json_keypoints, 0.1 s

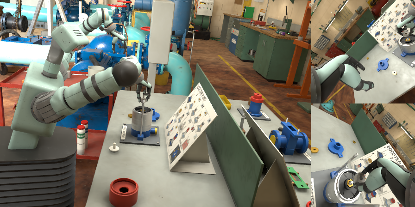R 525 -15 190, 0 0 -100, 97 26 0, 14, tips 13 21 104, 13 57 106, 6 37 53. L 450 272 355, 0 0 -100, -98 18 0, 25, tips 13 -13 105, 13 -65 106, 5 -36 63. Base. Camera 150 -1307 690, 30 89 -36, 95 -28 10
{"right": {"points": [525.0, -14.6, 310.4, 508.4, -19.4, 190.4, 541.1, -10.5, 190.4], "thumb": [12.9, 20.6, 104.4], "index": [12.8, 56.8, 105.6], "middle": [5.7, 37.3, 53.3]}, "left": {"points": [449.8, 271.8, 475.4, 427.7, 275.5, 355.4, 471.9, 267.6, 355.4], "thumb": [12.6, -13.4, 105.1], "index": [12.7, -65.4, 105.5], "middle": [5.2, -36.3, 62.5]}, "base": [0.0, 0.0, 0.000]}

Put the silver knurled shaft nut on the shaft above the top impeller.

{"right": {"points": [525.2, -15.3, 291.8, 515.3, -17.8, 171.8, 534.9, -12.5, 171.8], "thumb": [13.8, 34.7, 100.7], "index": [14.7, 42.7, 101.6], "middle": [5.7, 36.9, 53.6]}, "left": {"points": [449.5, 271.7, 475.5, 427.2, 275.5, 355.5, 471.6, 267.6, 355.5], "thumb": [12.5, -13.7, 105.1], "index": [12.8, -65.3, 105.5], "middle": [5.3, -36.4, 61.9]}}
